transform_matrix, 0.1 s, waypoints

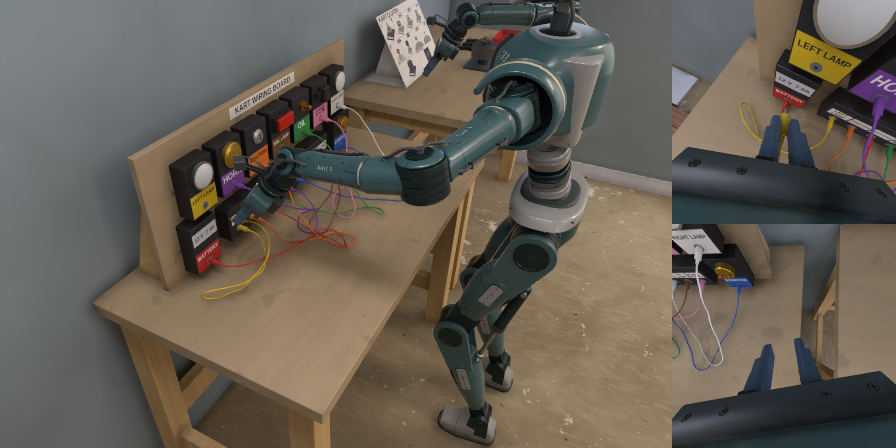R 441 -362 279, 49 13 -86, 26 -96 1, 28. L 551 524 201, 63 17 -76, 25 -97 -1, 12. Base. Camera -104 1259 882, 39 -71 -59, -88 -48 -1
right matrix: 0.833 0.262 0.487 0.441 0.230 -0.965 0.126 -0.362 0.503 0.007 -0.864 0.279; gripper: 0.028
left matrix: 0.735 0.251 0.630 0.551 0.185 -0.968 0.170 0.524 0.653 -0.009 -0.757 0.201; gripper: 0.012
base: 0.000 0.000 0.000

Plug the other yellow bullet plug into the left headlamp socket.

right matrix: 0.834 0.254 0.491 0.441 0.222 -0.967 0.123 -0.362 0.506 0.007 -0.863 0.280
left matrix: 0.752 0.044 0.658 0.577 0.030 -0.999 0.033 0.520 0.659 -0.005 -0.752 0.205; gripper: 0.000
base: 0.000 -0.001 0.000
